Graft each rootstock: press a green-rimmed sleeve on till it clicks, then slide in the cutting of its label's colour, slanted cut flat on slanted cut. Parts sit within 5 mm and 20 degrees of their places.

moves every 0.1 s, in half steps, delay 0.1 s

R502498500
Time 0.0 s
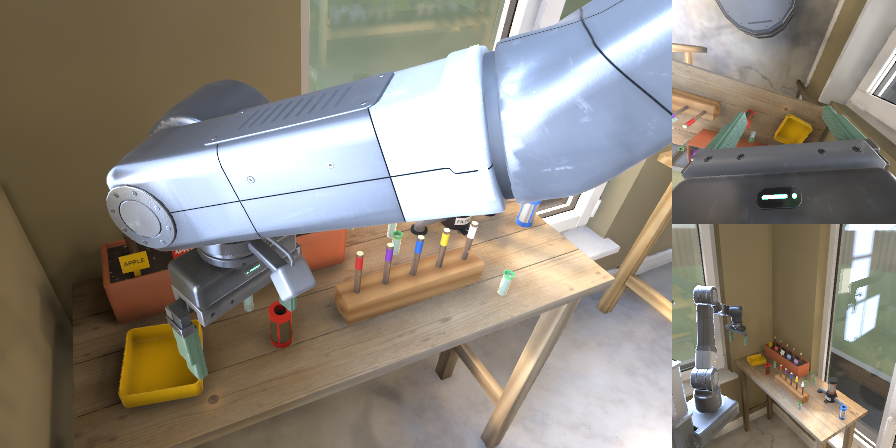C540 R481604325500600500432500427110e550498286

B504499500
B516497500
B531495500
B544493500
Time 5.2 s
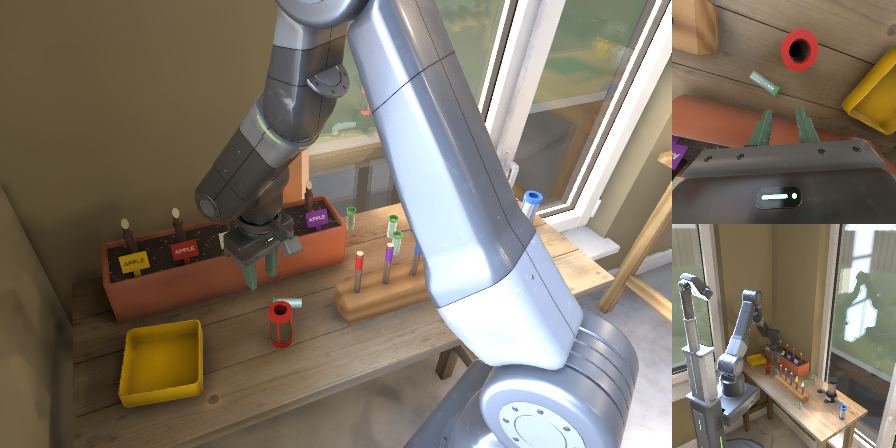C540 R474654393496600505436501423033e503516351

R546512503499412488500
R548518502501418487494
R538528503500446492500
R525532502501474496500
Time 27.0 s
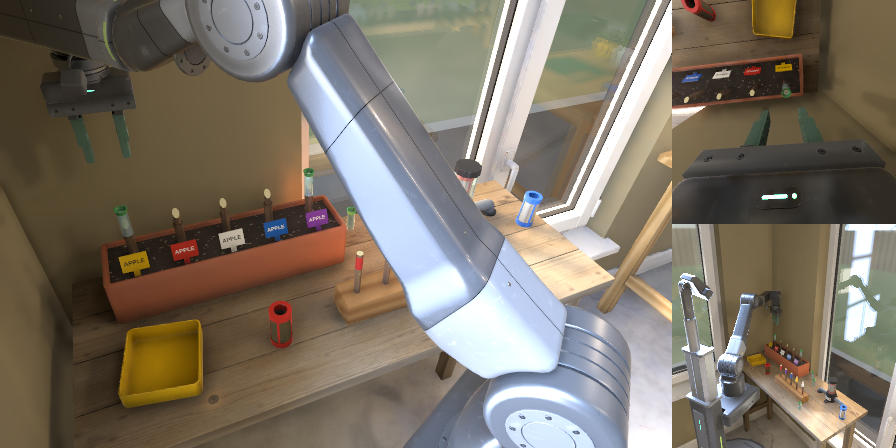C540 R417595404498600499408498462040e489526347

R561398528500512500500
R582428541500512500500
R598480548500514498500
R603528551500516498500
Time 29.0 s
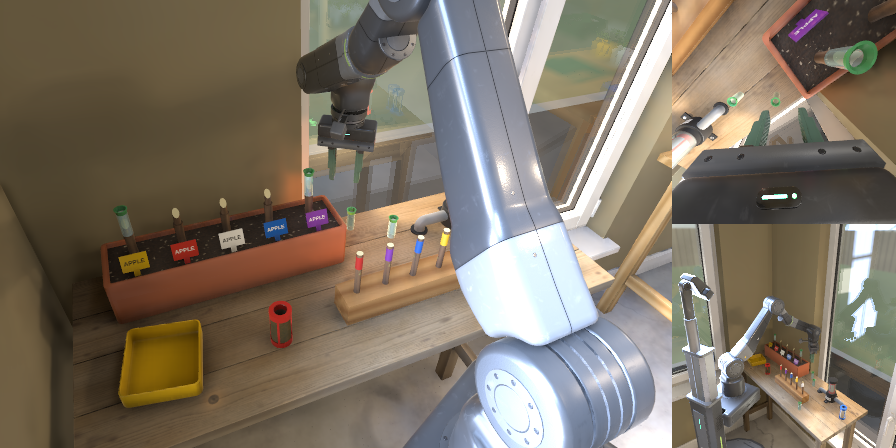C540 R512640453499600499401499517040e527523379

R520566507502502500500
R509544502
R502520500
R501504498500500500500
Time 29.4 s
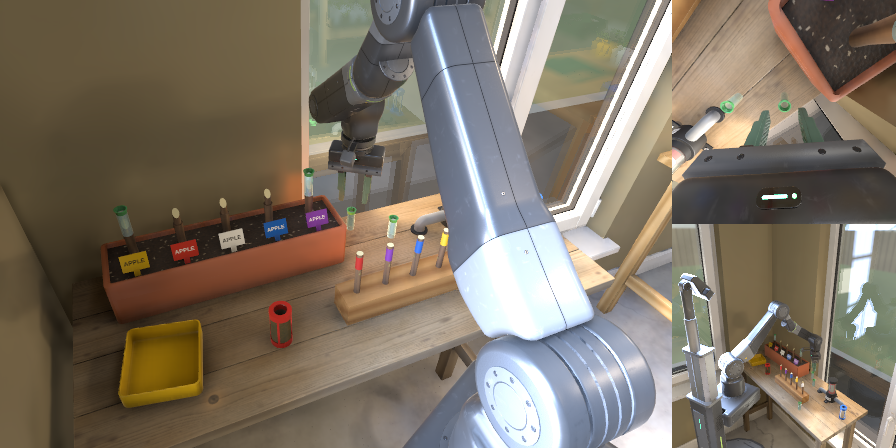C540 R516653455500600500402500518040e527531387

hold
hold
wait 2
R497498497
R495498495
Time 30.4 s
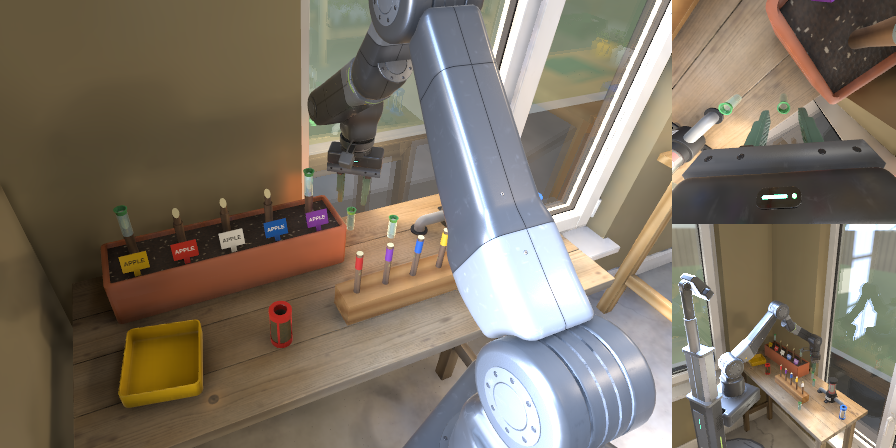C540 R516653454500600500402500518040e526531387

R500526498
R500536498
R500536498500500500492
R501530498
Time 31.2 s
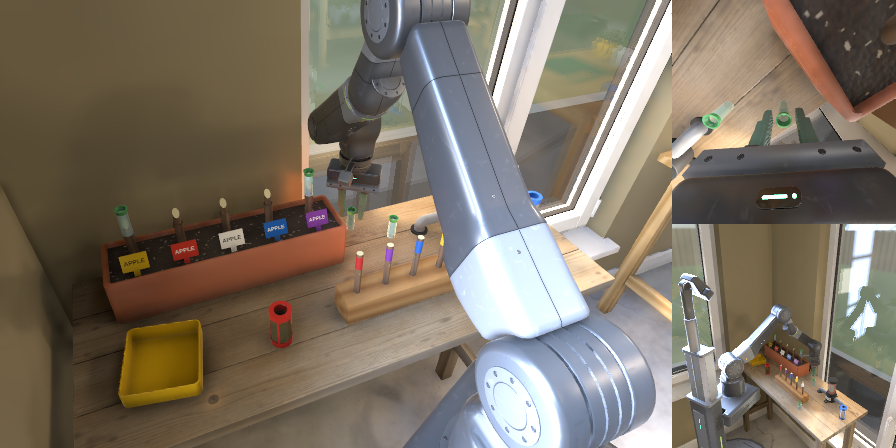C540 R516663454500600500402500518032e525537391

R501496498500500500479
hold
R500498498
hold
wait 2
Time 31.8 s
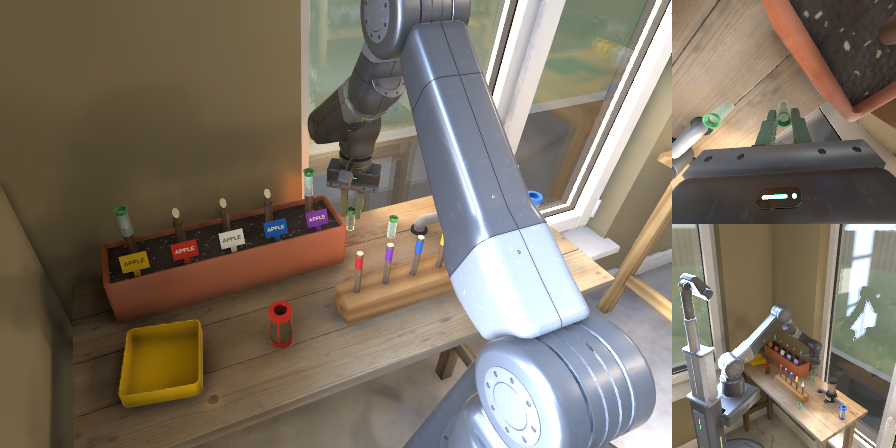C540 R516663454500600500402500518020e525537391

R501480498
R500458498
R497426497
R494402493
R485382489500494500500
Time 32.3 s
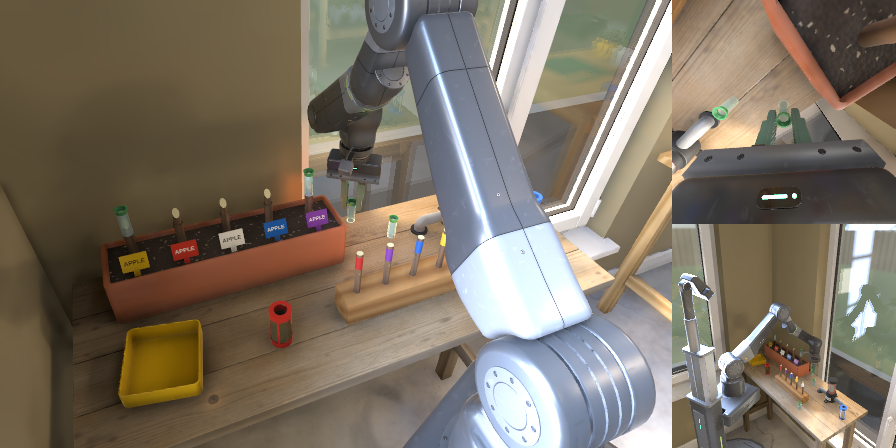C540 R516655454500600500402500518020e526532388

R475376483500488500500
R461378477500484500500
R447384470500482500500
R431396462500480500500
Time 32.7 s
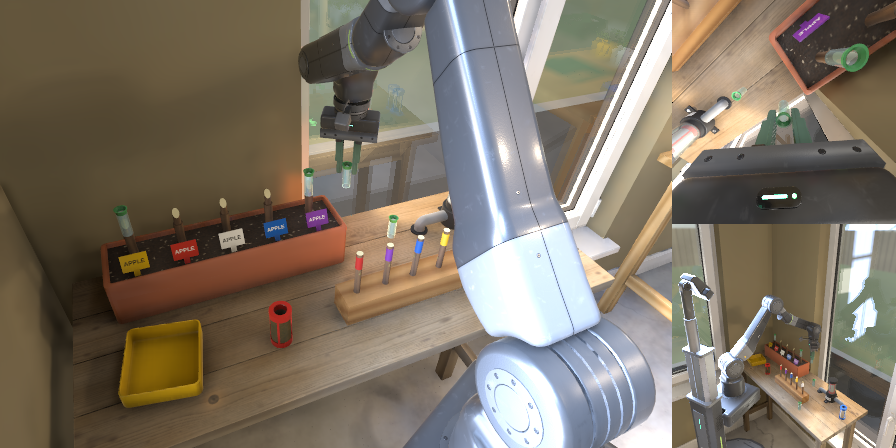C540 R510629451499600500401499511020e528520375

R417410455500480500500
R405428449500478500500
R398442445498476500500
R393450442498476500500
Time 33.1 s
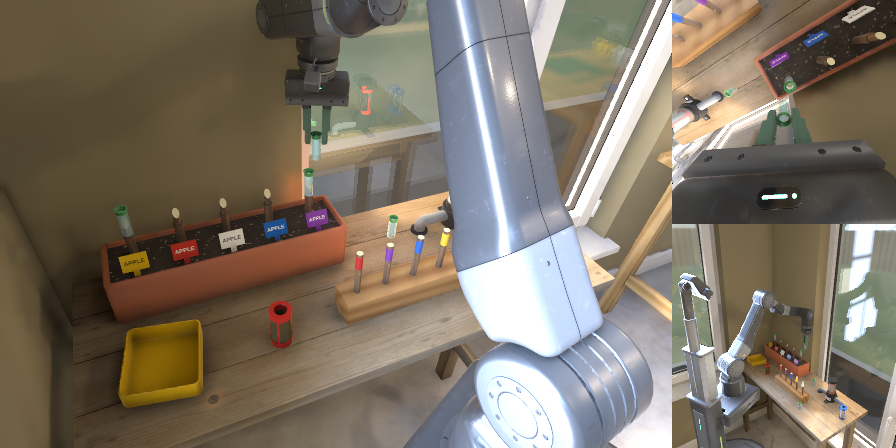C540 R493609442500600500400500495020e524513364

R392454440500476500500
R390456441500476502500
R390458441500478502500
R390464441498480500500
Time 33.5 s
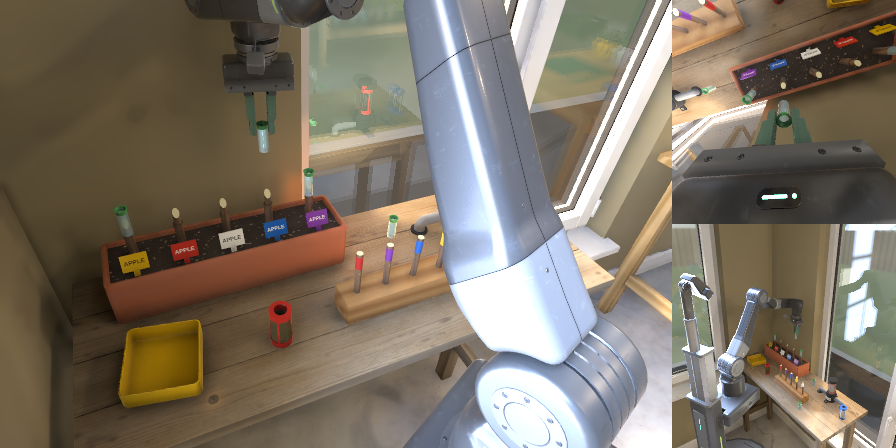C540 R469599430500600500403500477020e516511355

R390476441498482500500
R393506442500484500500
R402538446500486502500
R429570462500490502500
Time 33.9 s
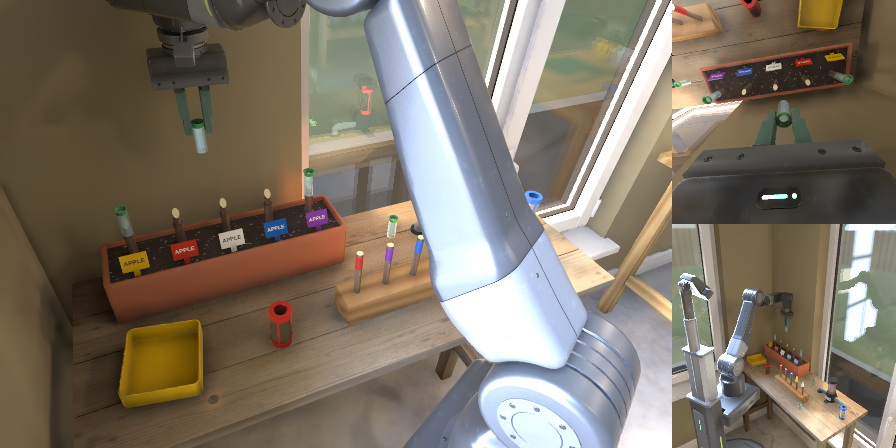C540 R445595418500600500407500464020e505515351

R459586477
R483574490
R497548497
R502522500
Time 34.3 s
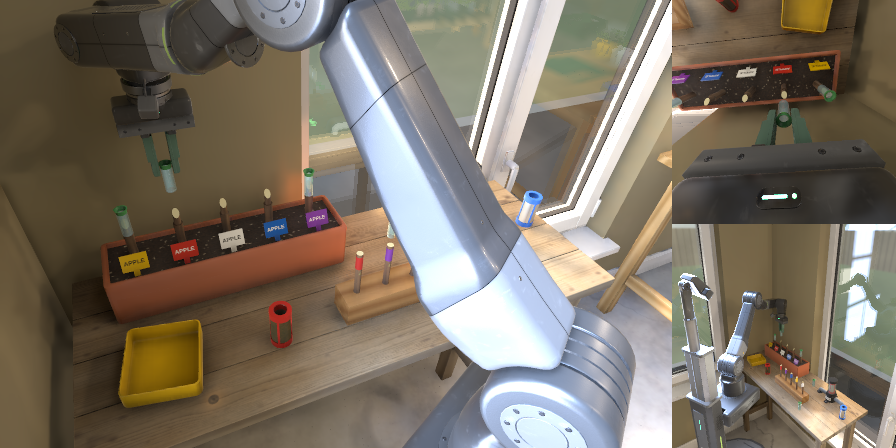C540 R434611412500600500408500460020e497521351

hold
hold
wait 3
R504500501
hold
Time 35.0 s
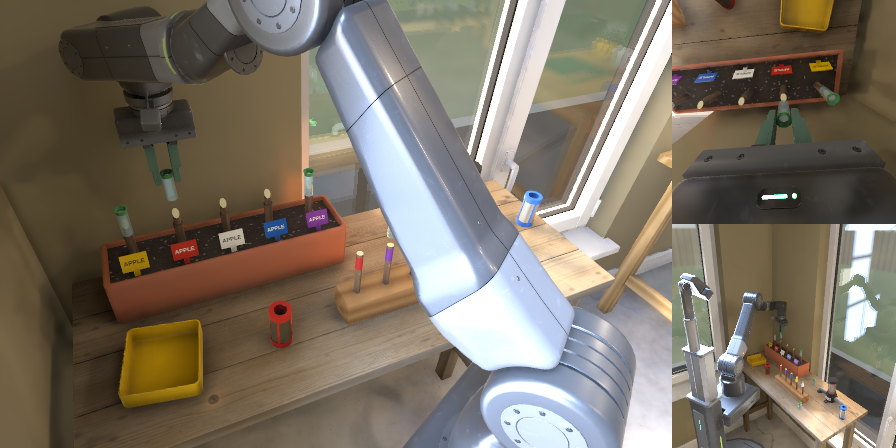C540 R434614412500600500408500460020e496522351

hold
hold
R501508498498500500500
R501518496
R500524498498500500500
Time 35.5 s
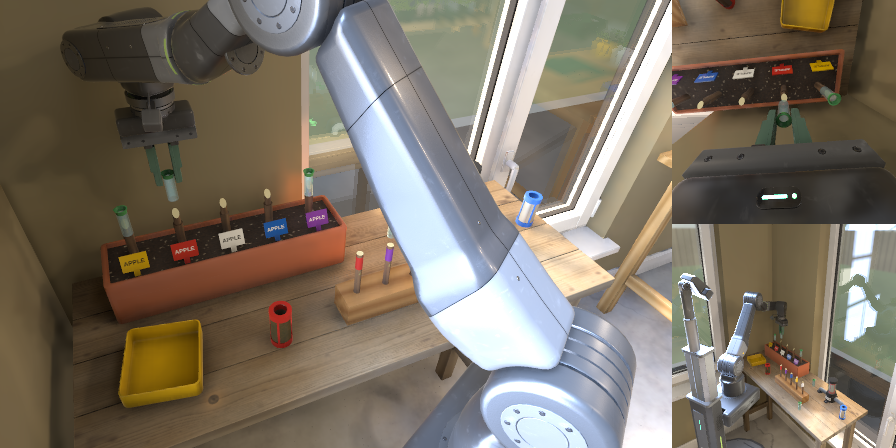C540 R434615412499600499408499460020e496522352

R501522498
R501522498
R501524498
R503524497
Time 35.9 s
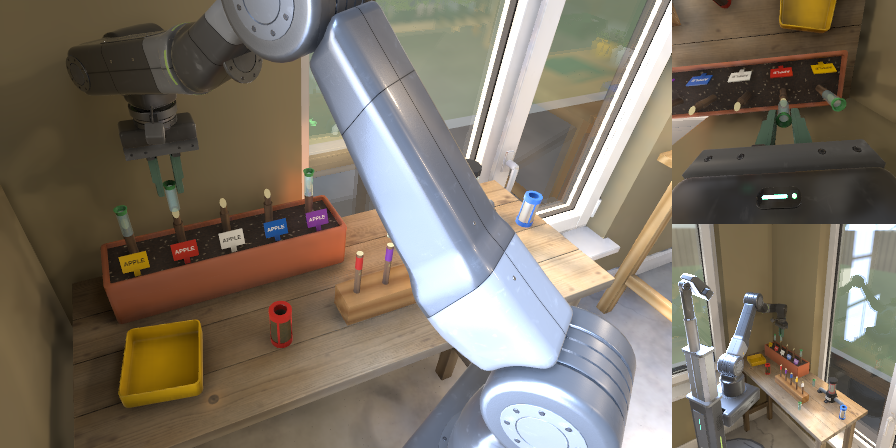C540 R434621412499600498408499460020e494524353

R503524497
R501522498
R502520500
R502516500
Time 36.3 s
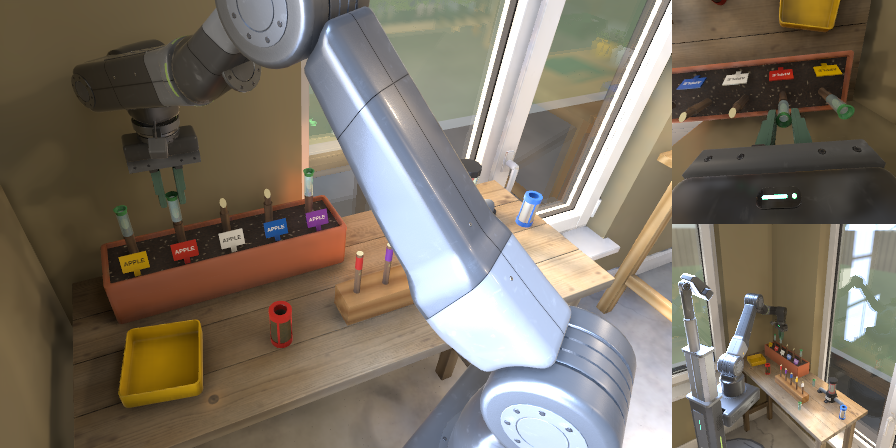C540 R434626411499600498408499460020e493526353

R502514500
R502522500
R502526500
R501526498
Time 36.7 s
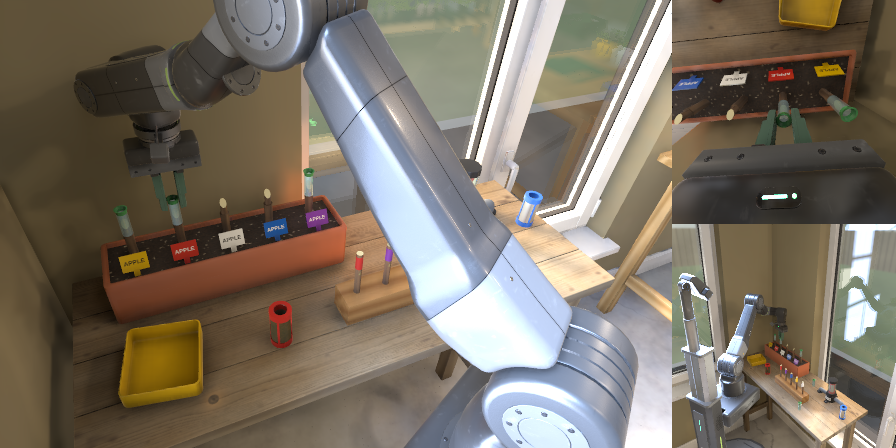C540 R434628411499600499408498460020e492526354

hold
hold
R501514498
R501504498
R502498500
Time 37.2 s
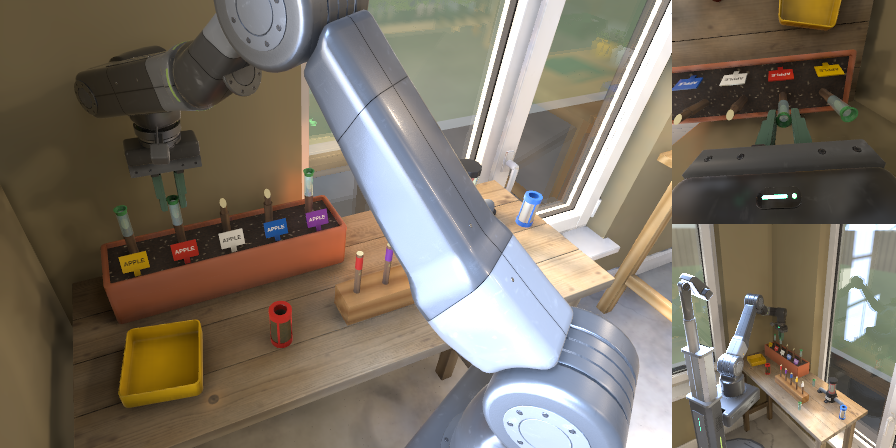C540 R434628411499600499409498460020e492526354

R502492500
hold
hold
R503498497
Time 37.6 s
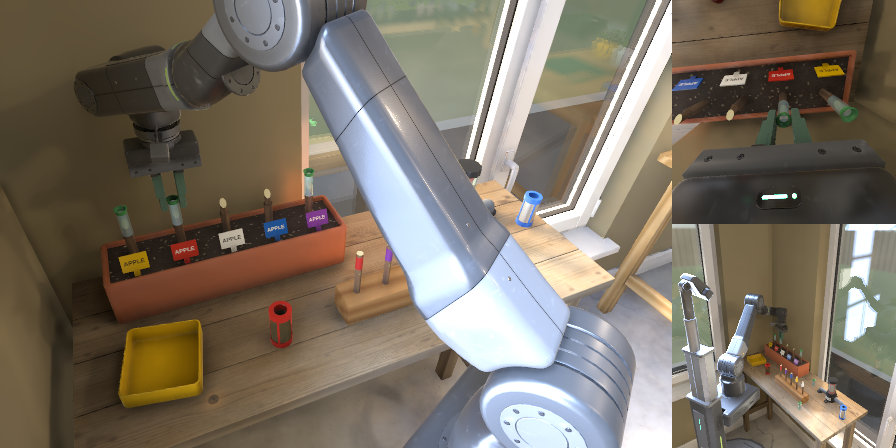C540 R434628411499600498408498460020e493526354

hold
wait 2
R502498500500500500516
hold
hold
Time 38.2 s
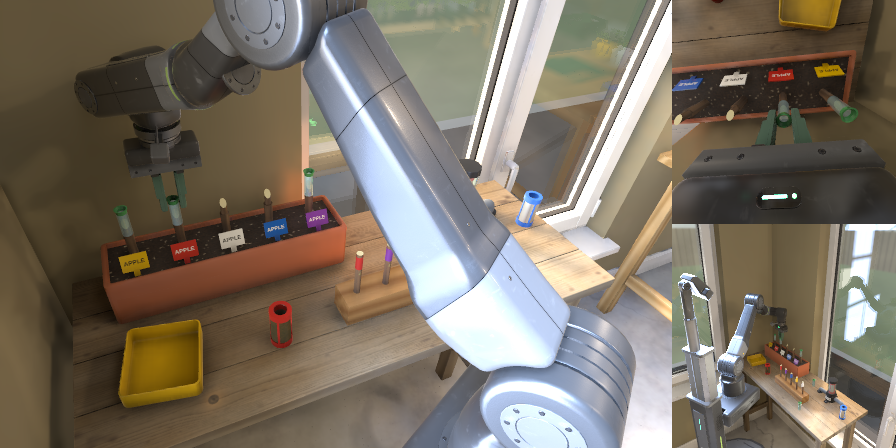C540 R434628411499600498408498460020e493526354

hold
hold
hold
R502490500500500500504
R502472500
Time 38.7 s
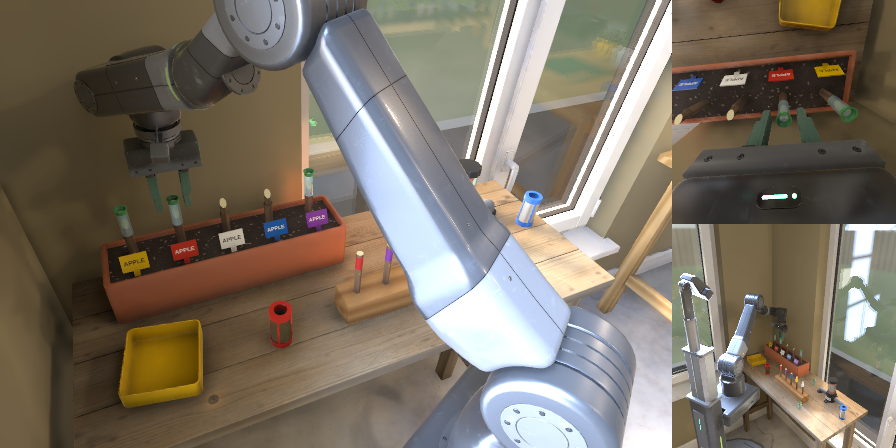C540 R434628411499600498408498460036e493526354

R513458503
R543456514
R577464526
R603480534
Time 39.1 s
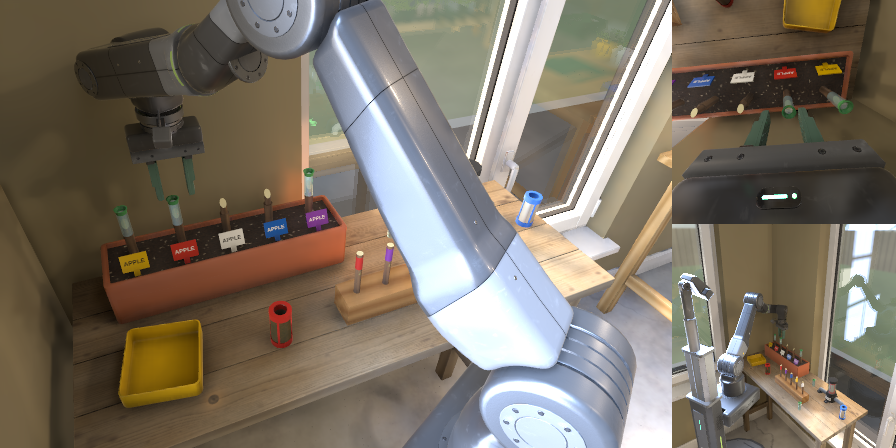C540 R438620413499600499408499460040e497522353

R617494539
R620498542
R620498542
R621500540501500498500
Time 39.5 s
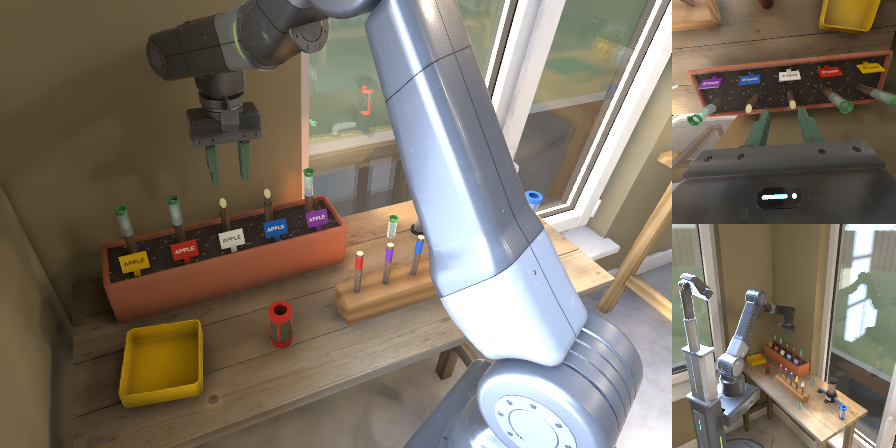C540 R461618421499600498408498460040e510515356

R621500540
R619498540
R619498540
R619498540502500500500
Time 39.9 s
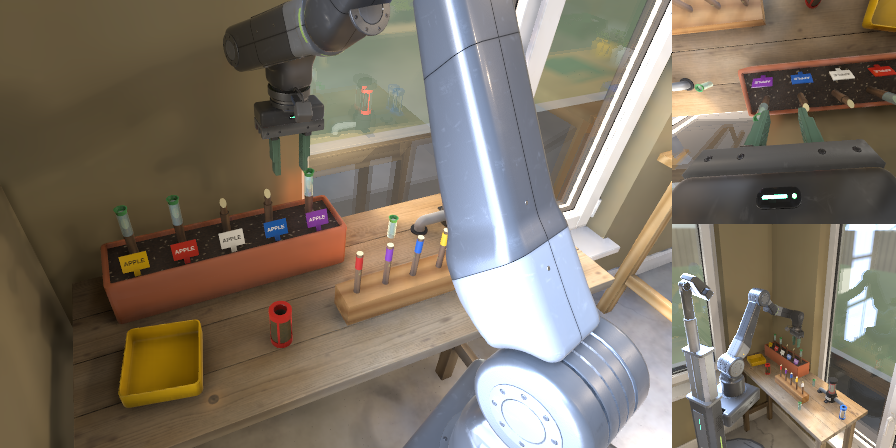C540 R487618430499600499408499460040e521511359

R619500540
R619506538
R614520537
R608540537501500498500
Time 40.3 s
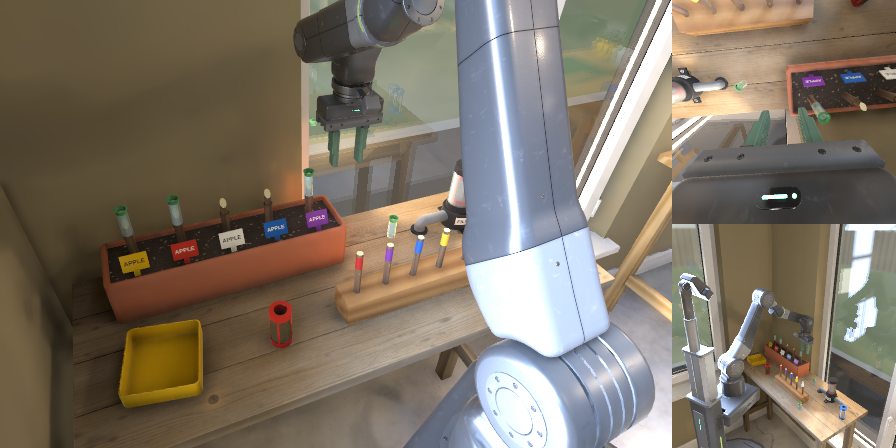C540 R513619439499600499409499460040e532510364

R597562534
R579584526
R558598517
R535602508
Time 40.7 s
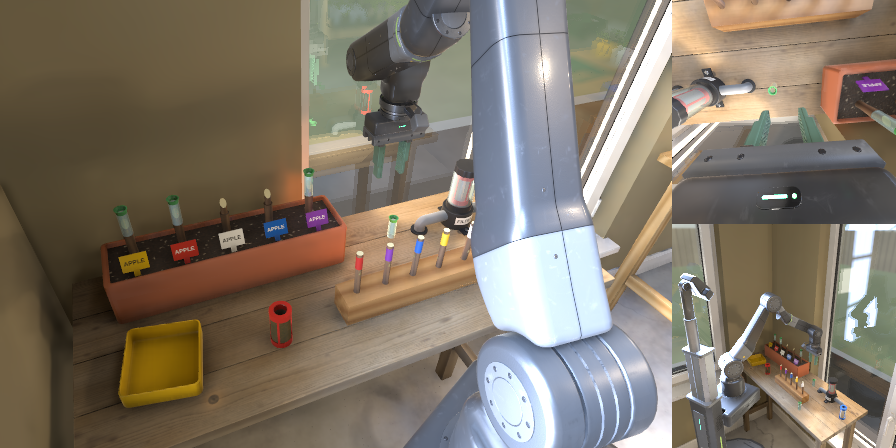C540 R534632447499600500409499460040e539515375

R517590502
R506564500
R501536498
R500514498
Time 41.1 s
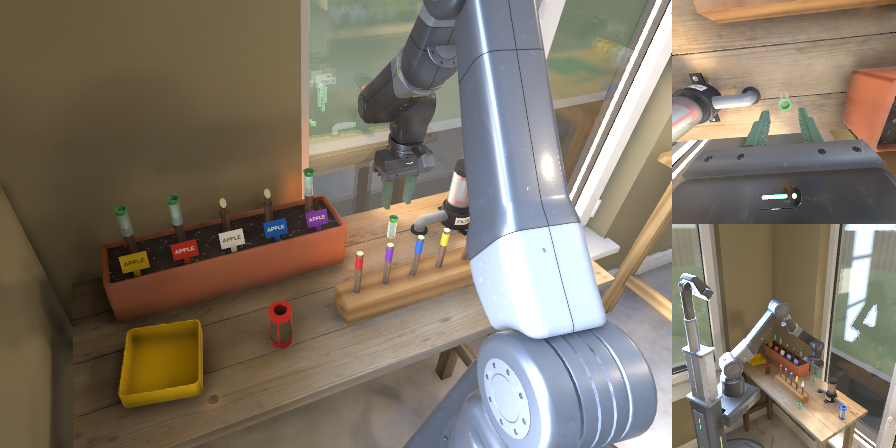C540 R539651449500600500409500460040e539525385

hold
R500498498
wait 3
R499498496
hold
R499498496
hold
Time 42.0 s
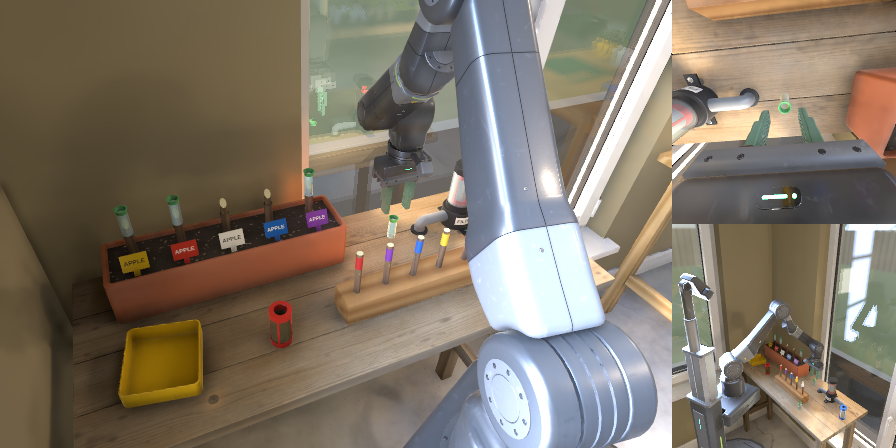C540 R539653448500600500408500460040e539526386

hold
R499512496
R497526497
R497534497
R500536498500500500492
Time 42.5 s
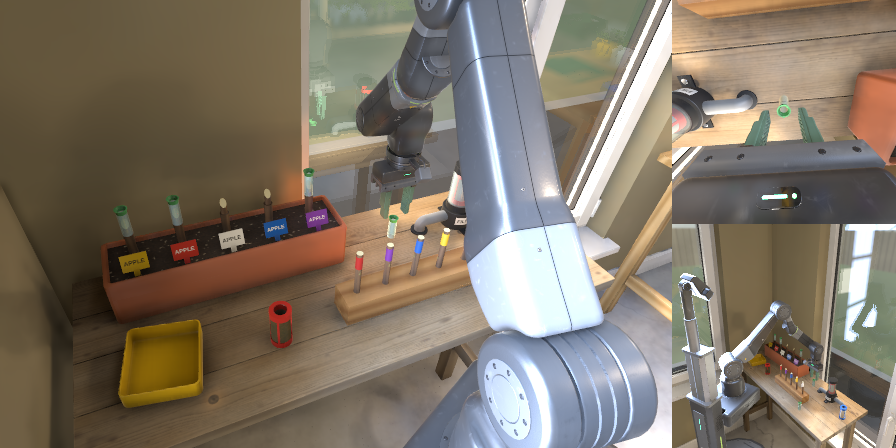C540 R539657448500600500408500460040e538527387

R501530498
R500520498
R499508496
hold
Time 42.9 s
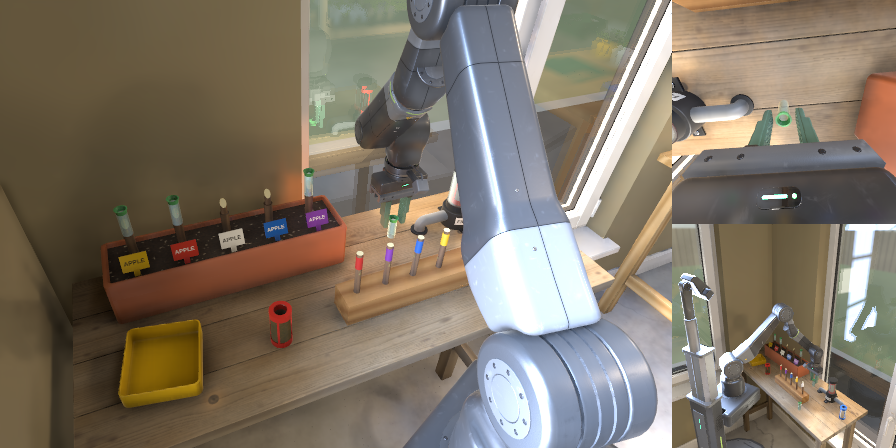C540 R539663448500600500408500460032e537531391

R501498498
R501498498500500500478
R500498498
R500498498
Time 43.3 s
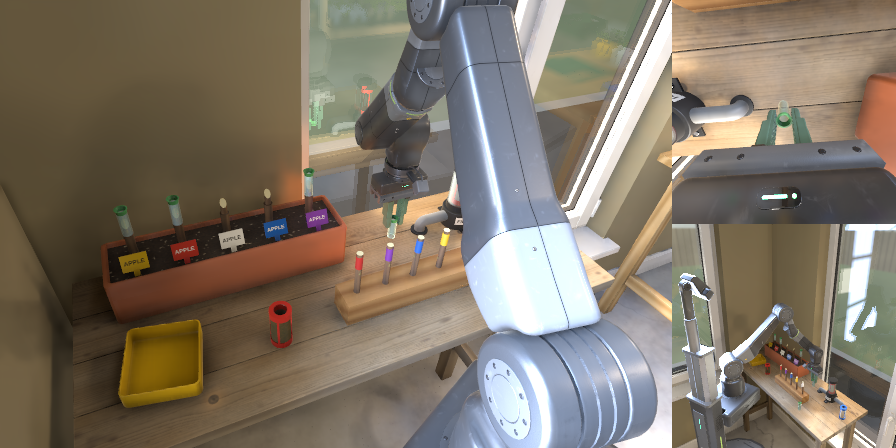C540 R539663448500600500408500460020e537532391

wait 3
R500480498
R500458498
R497428497
R495404495
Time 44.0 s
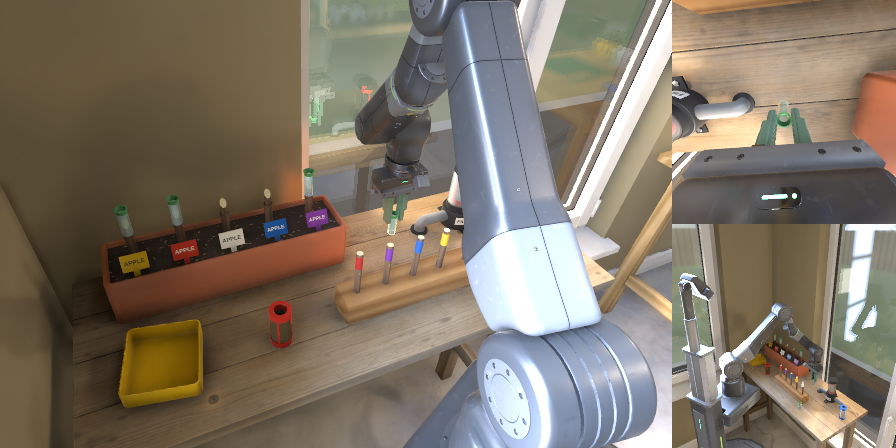C540 R539659448500600500408500460020e538529389

R488384493
R479376491
R464376486
R450382482
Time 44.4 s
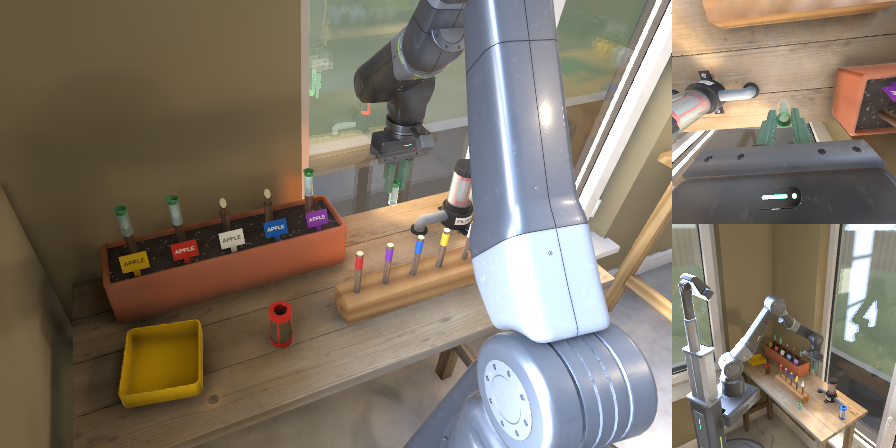C540 R536636447500600500409500460020e539517377

R430396474
R412414468
R394442463
R383464461
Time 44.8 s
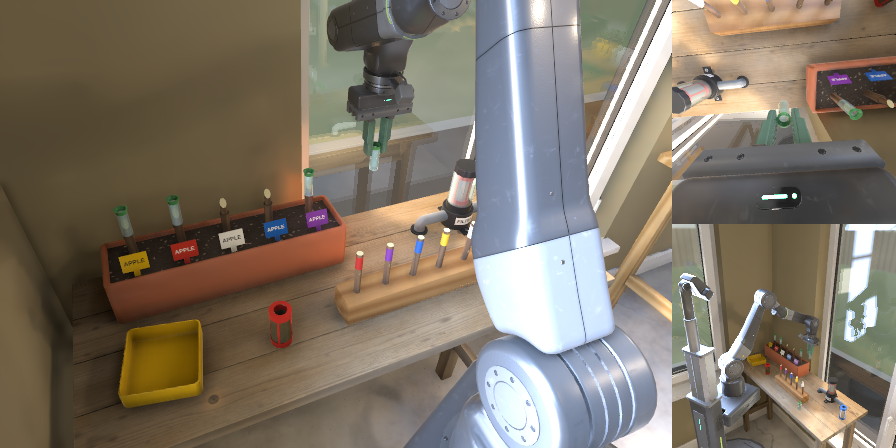C540 R521613442500600500408500460020e536509363

R379484460
R378492458
R378494456
R378494456
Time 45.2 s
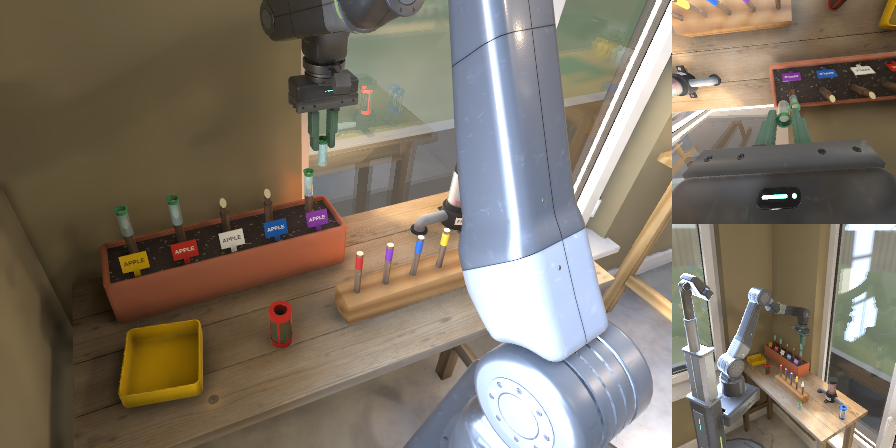C540 R495609434501600500408500460020e527508358

R378494458
R379498460
R387510462
R405522466
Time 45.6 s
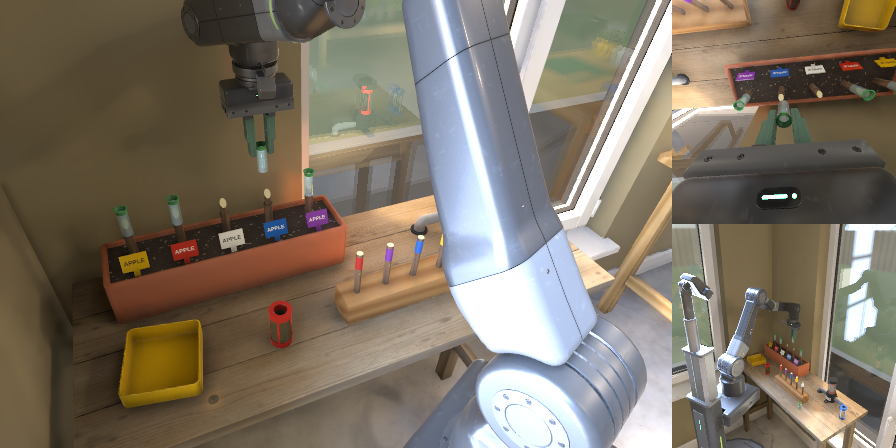C540 R469608426500600500408500460020e515512355

R439528478
R470530489
R491518496
R500506498
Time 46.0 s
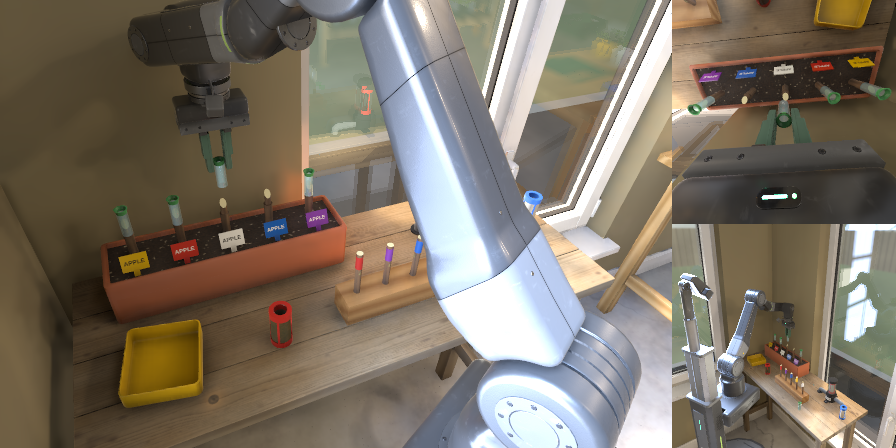C540 R454614421500600500408500460020e506516354

R502498500500500502500
hold
hold
hold
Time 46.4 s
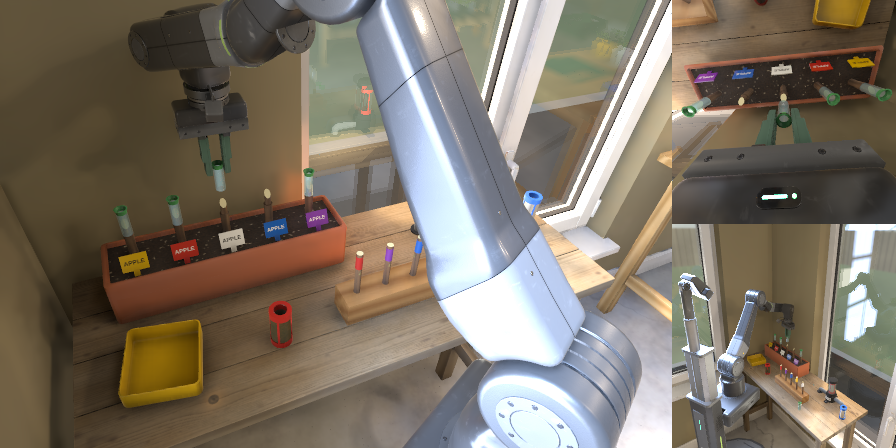C540 R453614420499600500408499460020e506517355

hold
hold
R504498499
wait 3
R500510498498500500500
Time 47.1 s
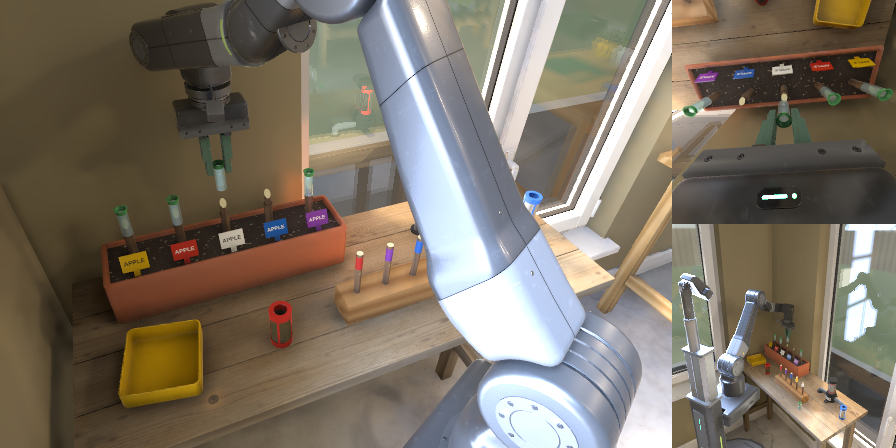C540 R454614421499600500408499460020e506516355

R499520496
R500524498
R501522498
R503524497
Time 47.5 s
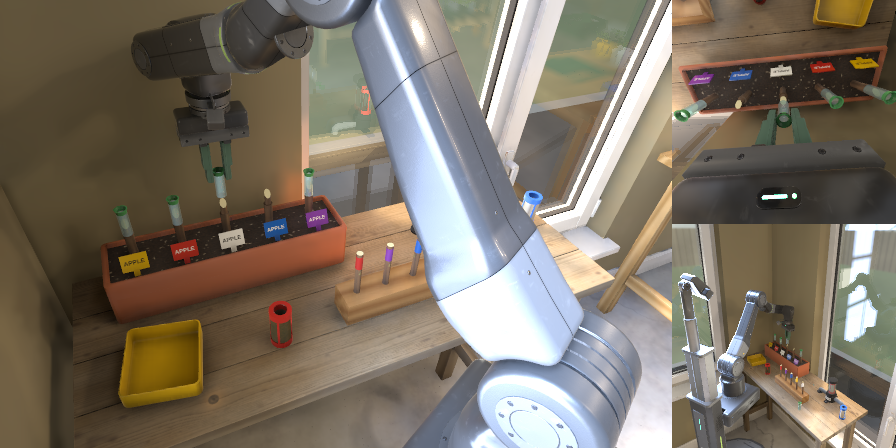C540 R453619420499600499408499460020e505518356

R503524497
R501524498
R501524498
R501522498
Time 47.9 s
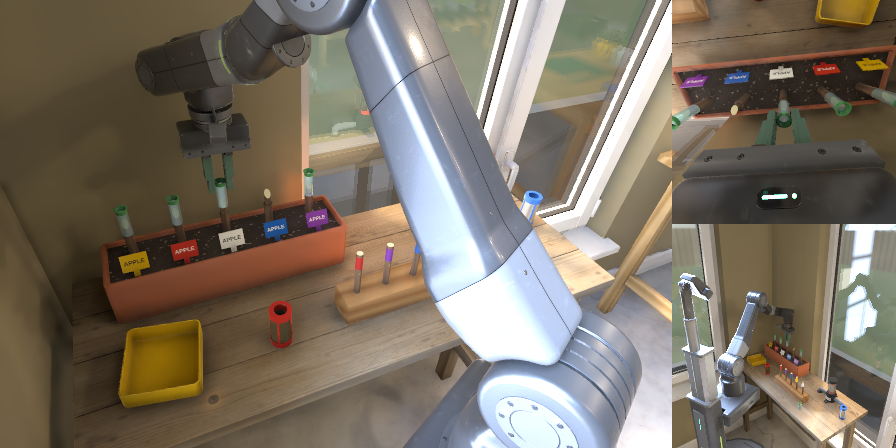C540 R453624420499600499408499460020e504519357

R501520498
R501518498
R501516498
R501522498
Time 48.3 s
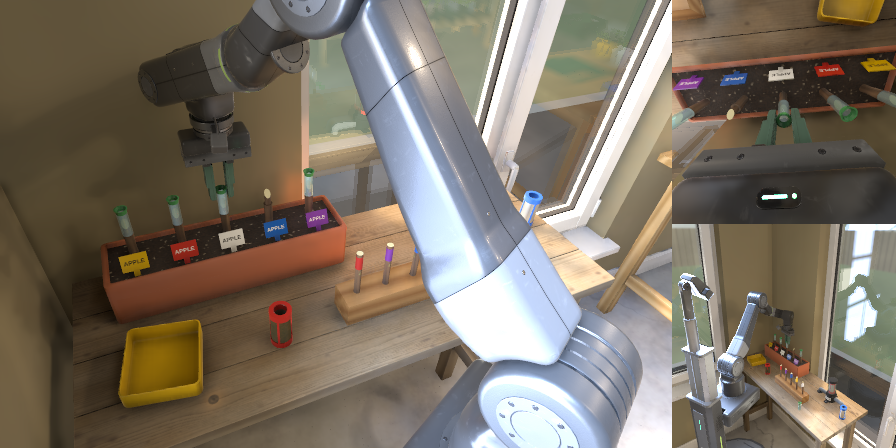C540 R453627420499600499408499460020e502521358

R501528498
hold
R501528498
R502528500498500499500
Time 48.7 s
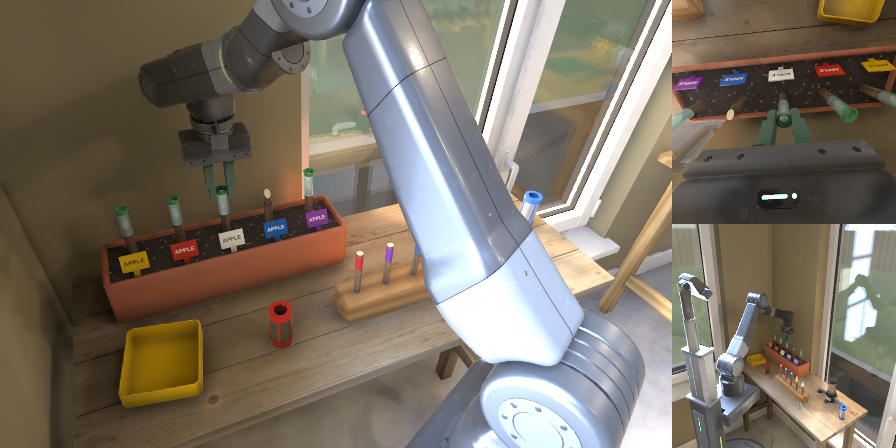C540 R453628420499600500409499460020e502521358

hold
R502526500
R501516498
R501504498
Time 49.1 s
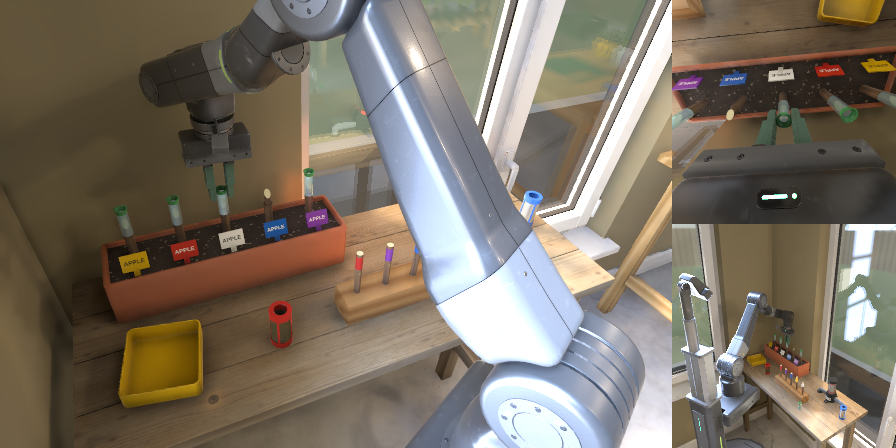C540 R453628420499600499409498459020e502521358

R501498498
R502492500
hold
hold
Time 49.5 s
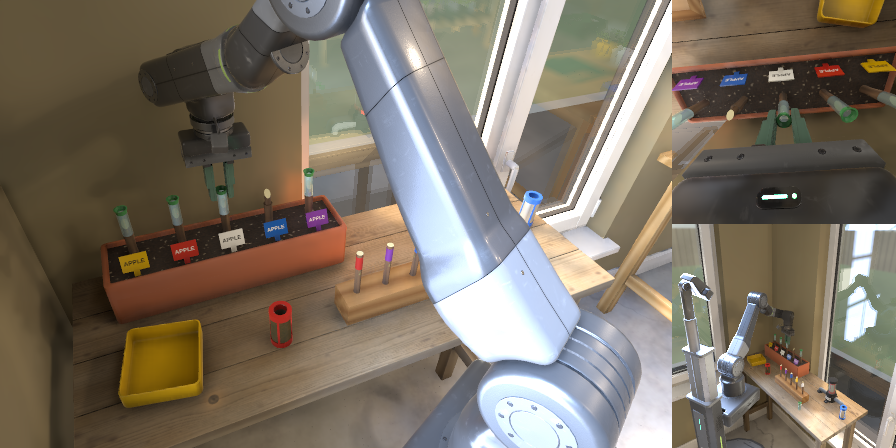C540 R454628420499600498409498459020e503521358

R501498498
R501498498500500500500
hold
hold
R502498500500500500516
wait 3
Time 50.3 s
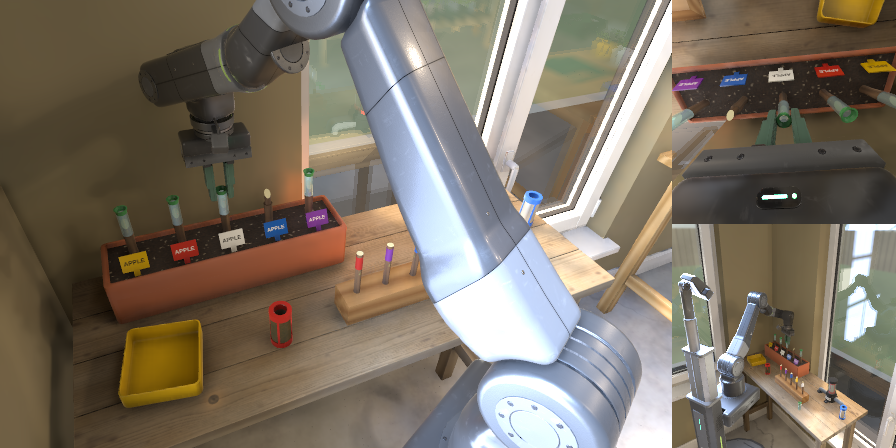C540 R454628420499600498409498460020e503521358

hold
R501498498
R501498498500500500504
R501482498
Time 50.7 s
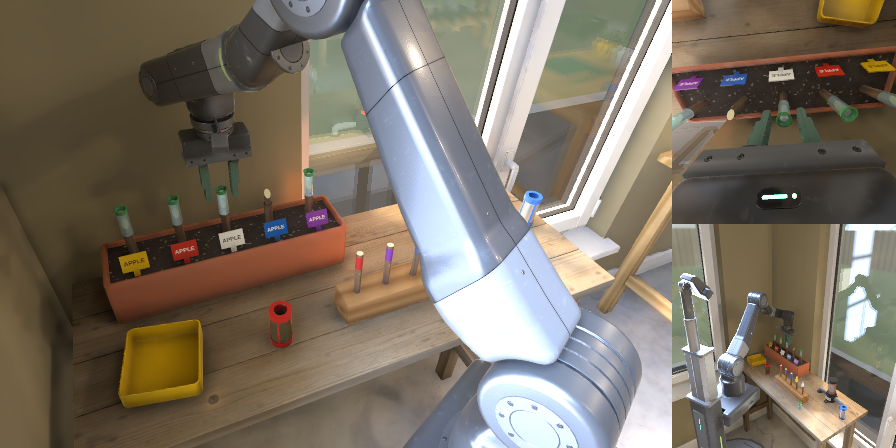C540 R454627420499600498409498460036e503521358

R504462499
R528448497
R560446493
R595464491
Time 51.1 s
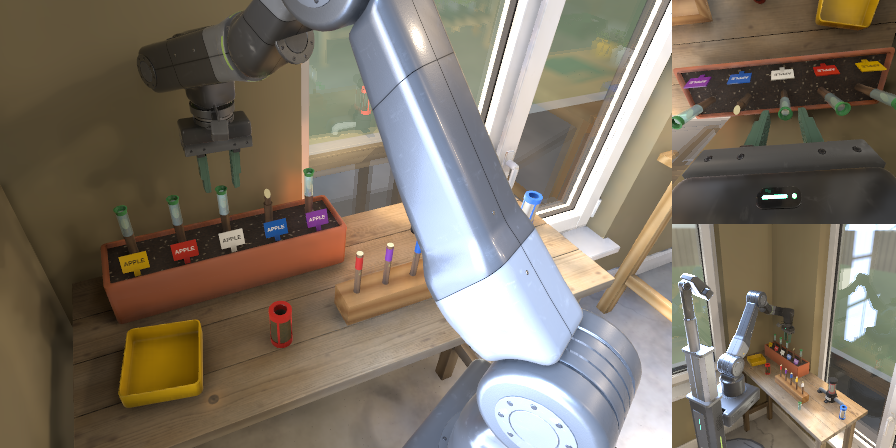C540 R456621420499600498409498460040e506517356

R619490489
R631508488
R630514486
R630514486501500498500
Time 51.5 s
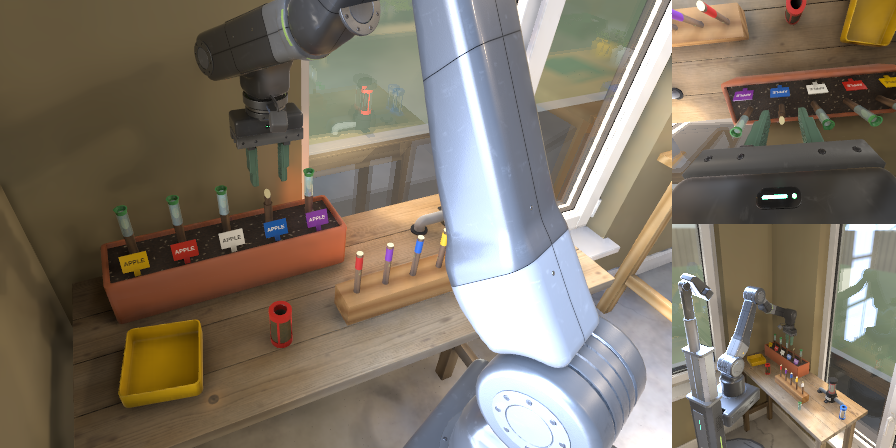C540 R479617418499600498409498460040e520508352

R630514486
R630514486
R630514486
R631514488
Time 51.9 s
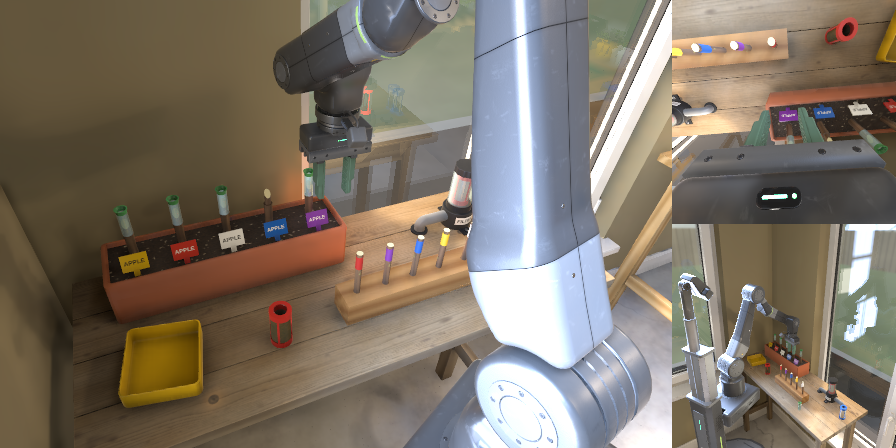C540 R508621415499600499409499460040e533502349

R631514488
R630514486
R630514486
R629514488501500498500
